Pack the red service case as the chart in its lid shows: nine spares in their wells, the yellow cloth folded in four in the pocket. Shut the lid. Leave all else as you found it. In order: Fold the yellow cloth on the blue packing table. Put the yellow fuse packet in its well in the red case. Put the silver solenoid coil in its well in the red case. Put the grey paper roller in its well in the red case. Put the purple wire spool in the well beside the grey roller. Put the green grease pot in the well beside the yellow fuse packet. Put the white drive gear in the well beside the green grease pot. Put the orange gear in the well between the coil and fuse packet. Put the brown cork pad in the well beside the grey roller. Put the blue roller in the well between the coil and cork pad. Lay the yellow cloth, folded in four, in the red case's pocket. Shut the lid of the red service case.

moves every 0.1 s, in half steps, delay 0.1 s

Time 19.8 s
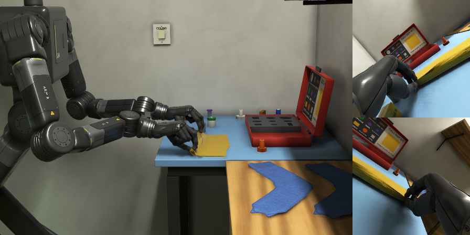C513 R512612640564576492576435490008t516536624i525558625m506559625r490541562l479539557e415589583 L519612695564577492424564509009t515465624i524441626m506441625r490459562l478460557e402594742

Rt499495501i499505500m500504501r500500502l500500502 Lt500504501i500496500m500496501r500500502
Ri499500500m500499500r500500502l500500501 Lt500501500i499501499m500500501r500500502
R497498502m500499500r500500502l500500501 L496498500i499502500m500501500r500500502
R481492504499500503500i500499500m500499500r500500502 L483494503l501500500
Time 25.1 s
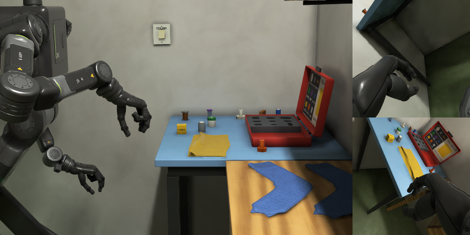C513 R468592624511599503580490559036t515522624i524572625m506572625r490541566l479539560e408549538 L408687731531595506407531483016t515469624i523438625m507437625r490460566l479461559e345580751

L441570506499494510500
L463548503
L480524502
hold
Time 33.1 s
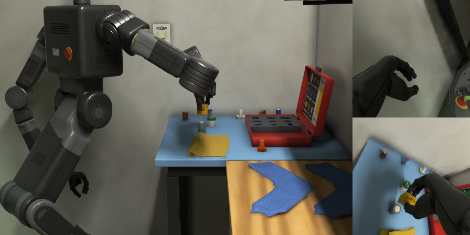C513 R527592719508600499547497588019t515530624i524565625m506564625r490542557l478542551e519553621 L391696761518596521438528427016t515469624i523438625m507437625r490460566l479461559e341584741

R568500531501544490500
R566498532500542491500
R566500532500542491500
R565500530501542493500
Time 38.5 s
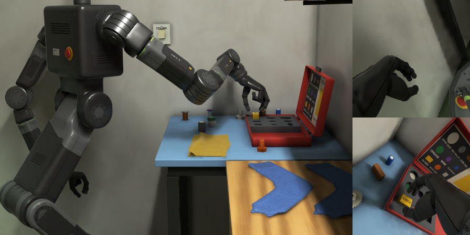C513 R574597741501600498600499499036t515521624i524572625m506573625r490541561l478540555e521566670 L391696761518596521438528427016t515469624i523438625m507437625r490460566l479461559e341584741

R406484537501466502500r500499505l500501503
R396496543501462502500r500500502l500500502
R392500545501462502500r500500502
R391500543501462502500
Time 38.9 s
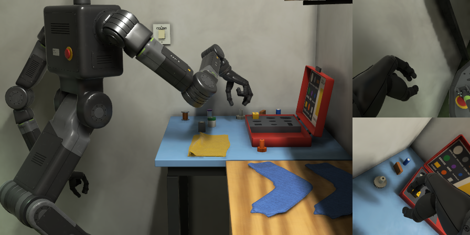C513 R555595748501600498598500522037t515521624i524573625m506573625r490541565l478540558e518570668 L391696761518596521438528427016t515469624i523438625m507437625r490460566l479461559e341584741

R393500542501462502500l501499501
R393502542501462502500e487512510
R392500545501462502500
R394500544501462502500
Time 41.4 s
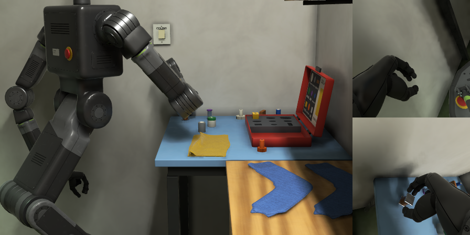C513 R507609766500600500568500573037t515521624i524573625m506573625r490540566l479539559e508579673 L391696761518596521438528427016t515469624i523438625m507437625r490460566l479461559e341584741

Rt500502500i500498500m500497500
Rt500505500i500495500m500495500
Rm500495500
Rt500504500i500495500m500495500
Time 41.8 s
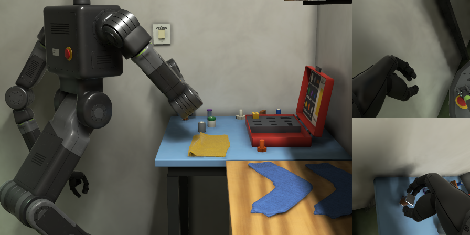C513 R507609766500600500568500573029t515524624i524569625m506568626r490540566l479539559e508579673 L391696761518596521438528427016t515469624i523438625m507437625r490460566l479461559e341584741

Rt500504500i500495500m500495500
Ri500495500m500495500
Rt500504500i500495500m500495500
Rt500504500i500495500m500495500
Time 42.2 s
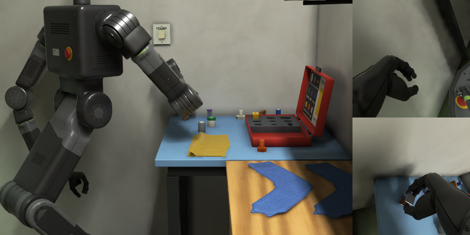C513 R507609766500600500568500573019t515528624i524563625m506562626r490540566l479539559e508579673 L391696761518596521438528427016t515469624i523438625m507437625r490460566l479461559e341584741

Rt500499500i500499500m500494500
Rt500503499i500499499m500498499
Rt501508498i499497499m500498498r500500498l500500499
Rt501510498r500500497l500500497
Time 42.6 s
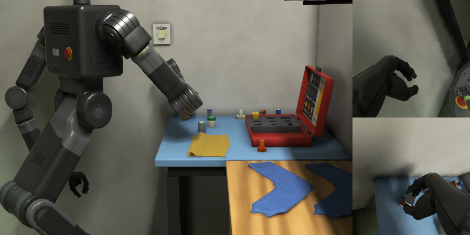C513 R507609766500600500568500573017t515528624i524562625m506560626r490540566l479539559e508579673 L391696761518596521438528427016t515469624i523438625m507437625r490460566l479461559e341584741

R501494502t500507498r500500497
R501468502t500507498i499496498m500497498r500500497l501501497
R504436500r500500497
R514412492499504498500i500496499m500497499r500500497l501501498
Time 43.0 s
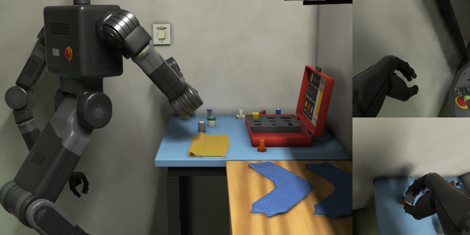C513 R507601766500600500568500573016t515529624i523562625m506560625r490540561l479540555e509578674 L391696761518596521438528427016t515469624i523438625m507437625r490460566l479461559e341584741

R529414479498510497500r500500497l500500498
R556442457497520495500t500509498i499495499m500496499l500500498
R584474437495530491500t501510498m500495498r500501497l500500498e528482461
R597496424494536490500i499494498l500501498e526484444
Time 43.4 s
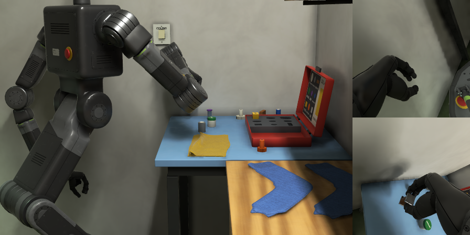C513 R516592759503600499576498565016t515530624i524562625m506560625r490541558l479540553e513574673 L391696761518596521438528427016t515469624i523438625m507437625r490460566l479461559e341584741

R601500422494538490500e523484443
R601500422494538490500t501510497r499501499l500501499
R599500423494536490500
R597498424495536487500
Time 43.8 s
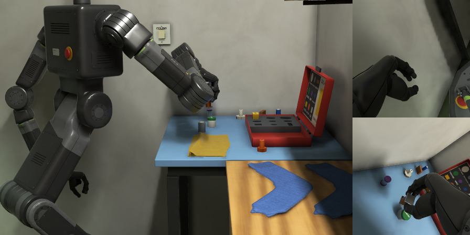C513 R535592744509599493589495545016t515530624i524561625m506560625r490542557l478542551e517572662 L391696761518596521438528427016t515469624i523438625m507437625r490460566l479461559e341584741

R597500424495536487500r500501499
R599500423493536488500e515480457
R599500423494536490500e516478459
R600498425496538489500e514478464
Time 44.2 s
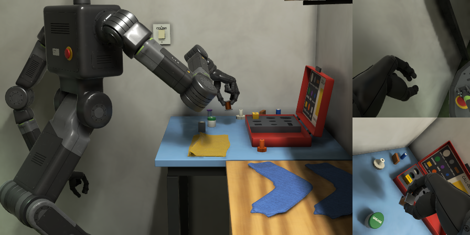C513 R554592729515598487597489523016t515530624i524561625m506560625r490542556l478542551e520568653 L391696761518596521438528427016t515469624i523438625m507437625r490460566l479461559e341584741

R597502427496536489500
R593508429493534488500
R584518437494530490500
R555536460496520493500
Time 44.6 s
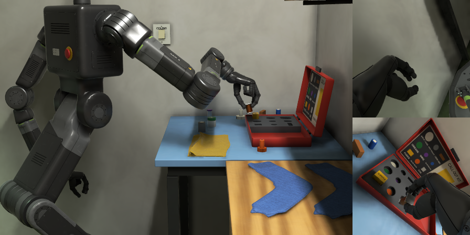C513 R572593715518596480598482501016t515530624i524561625m506560625r490543556l478542551e521566648 L391696761518596521438528427016t515469624i523438625m507437625r490460566l479461559e341584741

R525546484
R503536498499502498500
R499516503
hold
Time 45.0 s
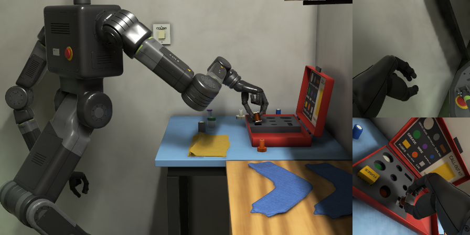C513 R575600712518596479598480497016t515530624i524561625m506560625r490543556l478542551e520567648 L391696761518596521438528427016t515469624i523438625m507437625r490460566l479461559e341584741

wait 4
R499498503
hold
hold
hold
R504502503501504502500
R504502503504506503500
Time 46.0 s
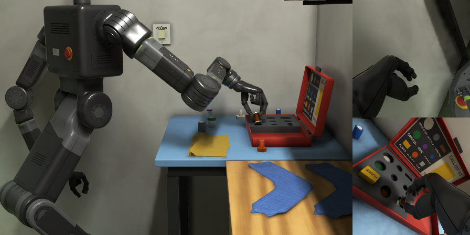C513 R575600712519596479598480497016t515530624i524561625m506560625r490543556l478542551e520567648 L391696761518596521438528427016t515469624i523438625m507437625r490460566l479461559e341584741

R503504501504506503500
R503506501
R500506500
R499504503
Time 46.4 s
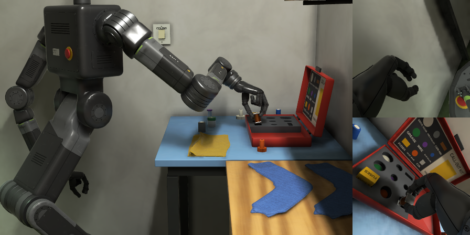C513 R575601712517597480598482493016t515530624i524561625m506560625r490543556l478542551e519568648 L391696761518596521438528427016t515469624i523438625m507437625r490460566l479461559e341584741

R497502506
R498502508
R500504504502500503500
R503506498507500508500
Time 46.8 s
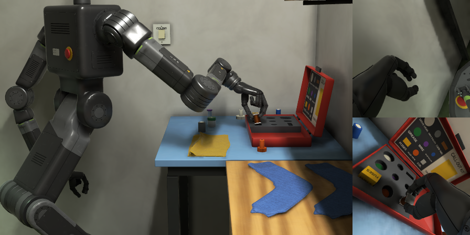C513 R575602713516597481598482493016t515530624i524561625m506560625r490543556l478542551e519568649 L391696761518596521438528427016t515469624i523438625m507437625r490460566l479461559e341584741

R508508493514500513500
R508510491519500517500e500492472
R511512491523500521500
R511514491523500521500
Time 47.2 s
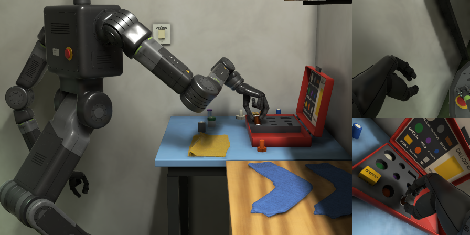C513 R575603712508599489599491492016t515530624i524561625m506560625r490543556l478542551e519567645 L391696761518596521438528427016t515469624i523438625m507437625r490460566l479461559e341584741

R509514492519500517500
R505510497512500509500
R502504499505500504500
hold
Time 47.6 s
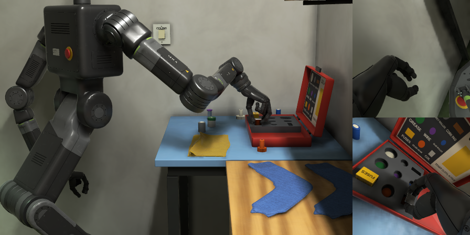C513 R576606711499600501600502492016t515530624i524561625m506560625r490543556l478542551e518567642 L391696761518596521438528427016t515469624i523438625m507437625r490460566l479461559e341584741

hold
R501500502
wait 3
R501502502
hold
hold
Rt501505499i500498500m500498500
Rt500501500i500500501m500500501
Rt500499500i500501500m500501500
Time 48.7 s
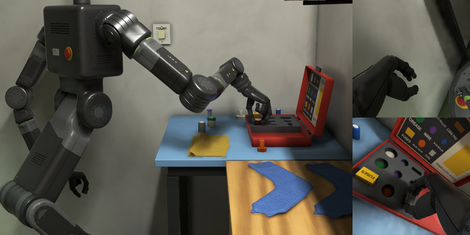C513 R576606711498600501600502492017t515529624i524562626m506561626r490543556l478542551e518567642 L391696761518596521438528427016t515469624i523438625m507437625r490460566l479461559e341584741

Rt500498500i500501499m500502499
Rt500498500i500502499m500503499
Rt500497500i500503500m500503500
Rt500496500i500505500m500507500r500500503l500499503
Rt500498500i500505500r500499504
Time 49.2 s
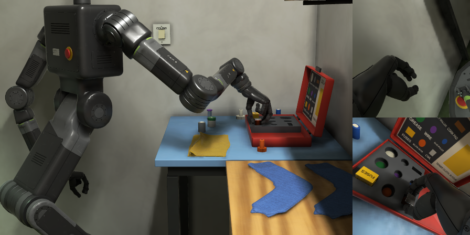C513 R576606711498600501600502492023t515526624i524565625m506564625r490543556l478542551e518567642 L391696761518596521438528427016t515469624i523438625m507437625r490460566l479461559e341584741

Rm500504500r500497504l501498506
Rr500499505
R501482502t500495500i499505500m500505500r500499505l500500503
R501452502r500500504l500500502
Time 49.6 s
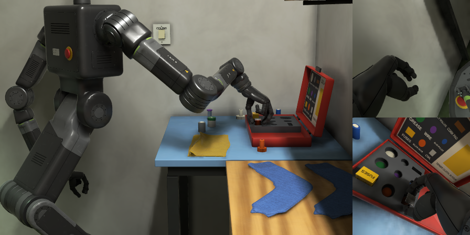C513 R576606711498600501600502492030t515524624i524569625m506569625r490540563l479539557e518567642 L391696761518596521438528427016t515469624i523438625m507437625r490460566l479461559e341584741

R481434504500492500500l500500502
R447444504500480500500
R413468505500468500500r500500501
R397486505500460500500
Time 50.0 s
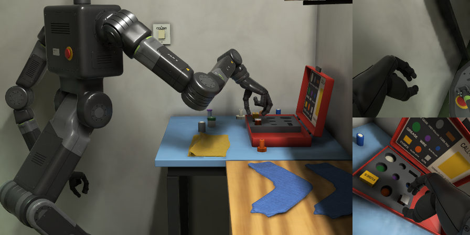C513 R570596711498600501600502500039t515520624i523574625m506574625r490540566l478539559e518565637 L391696761518596521438528427016t515469624i523438625m507437625r490460566l479461559e341584741

R392498508500458500500e483492445
R392500508500456500500
R390500509500456500500
R392500508500456500500
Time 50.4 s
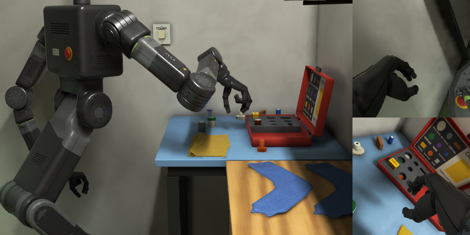C513 R550595712499600500596500527039t515519624i523574625m506574625r490540566l478539559e515564628 L391696761518596521438528427016t515469624i523438625m507437625r490460566l479461559e341584741

R392502508500458500500
R392504508500458500500
R405516507500464500500
R437534506500474500500
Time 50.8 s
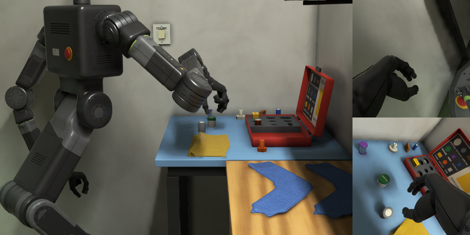C513 R529596713500600500585500553039t515519624i523574625m506574625r490540566l478539559e512563622 L391696761518596521438528427016t515469624i523438625m507437625r490460566l479461559e341584741

R465540504498486501500
hold
hold
hold
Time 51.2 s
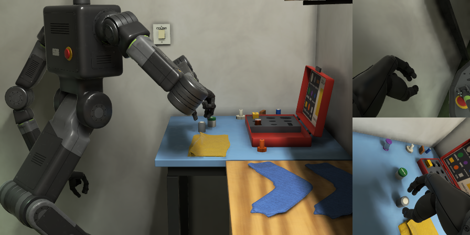C513 R522601714500600500580500560039t515519624i523574625m506574625r490540566l478539559e510565621 L391696761518596521438528427016t515469624i523438625m507437625r490460566l479461559e341584741

hold
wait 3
R504498503
hold
hold
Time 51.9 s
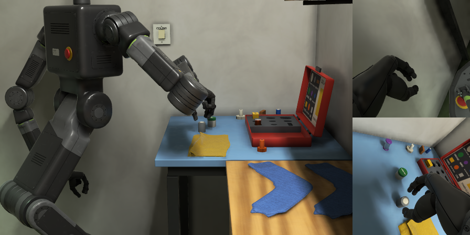C513 R523601714500600500580500560039t515519624i523574625m506574625r490540566l478539559e510564621 L391696761518596521438528427016t515469624i523438625m507437625r490460566l479461559e341584741

hold
R500514500
R500528500
R500538500
R501536502
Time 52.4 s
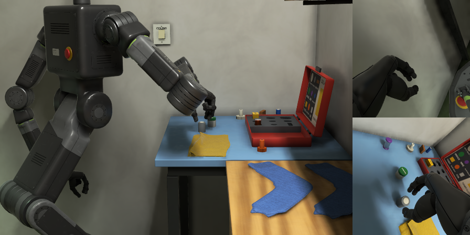C513 R523604713500600500580500560039t515519624i523574625m506574625r490540566l478539559e508565620 L391696761518596521438528427016t515469624i523438625m507437625r490460566l479461559e341584741

R501524502
hold
hold
Rt500503500i500499500m500498500
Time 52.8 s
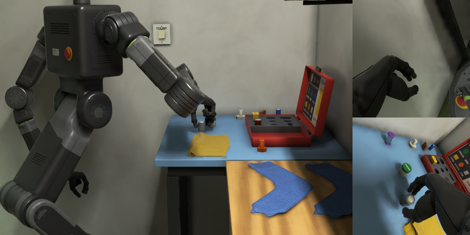C513 R523609713500600500580500560039t515519624i523574625m506574625r490540566l478539559e507566620 L391696761518596521438528427016t515469624i523438625m507437625r490460566l479461559e341584741

Rt500505500i500496500m500496500
Rm500496500
Rt500504500i500497500m500496500
Rt500503500i500497500m500496500
Rt500503500i500497500m500496500
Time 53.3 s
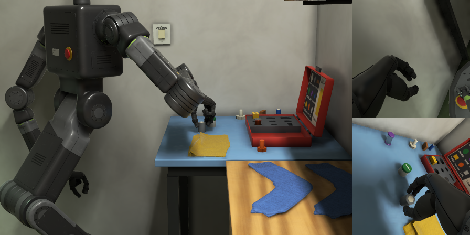C513 R523609713500600500580500560029t515525624i523570625m506569625r490540566l478539559e507566620 L391696761518596521438528427016t515469624i523438625m507437625r490460566l479461559e341584741

Rt500504500i500497500m500496500
Rt500504500i500497500m500496500
Rt500499500i500497500m500498500
Rt500502499i500501500m500499500
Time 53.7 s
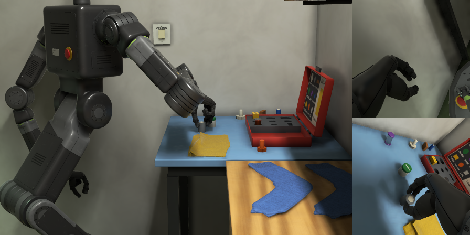C513 R523608713500600500580500560023t515527625i523566625m506565625r490540566l478539559e507566620 L391696761518596521438528427016t515469624i523438625m507437625r490460566l479461559e341584741

Rt501507498i500499500m500498499r500500498l501500499
Rt501512497i500497499m500496498r500500497l501500497
R499494503i500495499r500500497
R499468503m500495498r500500497l501500497
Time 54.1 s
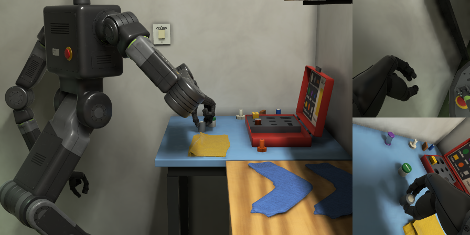C513 R523608713500600500580500560021t515529624i524567625m506565625r490540564l479539557e507566620 L391696761518596521438528427016t515469624i523438625m507437625r490460566l479461559e341584741

R504436503i499495499r500500497
R518414504r500500497l500500498e534470508
R536414507500502500500r500500497l500500498
R570440511501506502500
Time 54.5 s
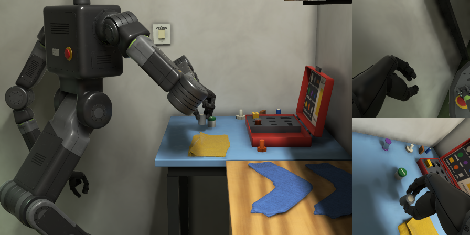C513 R525595714500600500580500560021t515529624i524566625m506565625r490540560l479540554e513562622 L391696761518596521438528427016t515469624i523438625m507437625r490460566l479461559e341584741

R602474514501510502500r500501497l500501498
R621494515500512500500
R624500517500512500500
R626498516500512500500r500501499l500501499
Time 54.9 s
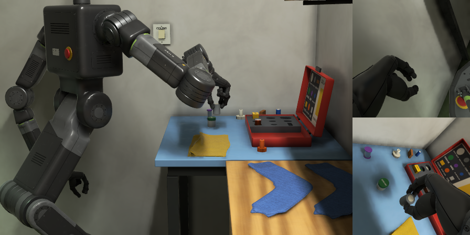C513 R546592716499600500584500554021t515529624i524566625m506565625r490541557l479541552e517560626 L391696761518596521438528427016t515469624i523438625m507437625r490460566l479461559e341584741

R629500517500512500500
R624500517499510498500
R624500517499510498500r499501499
R624500517501510497500
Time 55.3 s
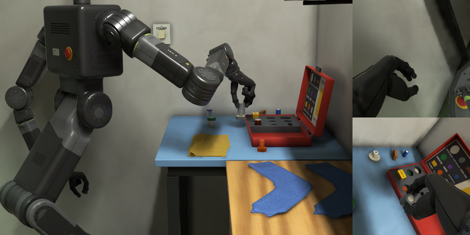C513 R567592719499600500587501549021t515529624i524566625m506565625r490541557l478541551e522559635 L391696761518596521438528427016t515469624i523438625m507437625r490460566l479461559e341584741

R624500517501512497500
R626500516499512498500
R624502517499512498500
R616512517499510498500
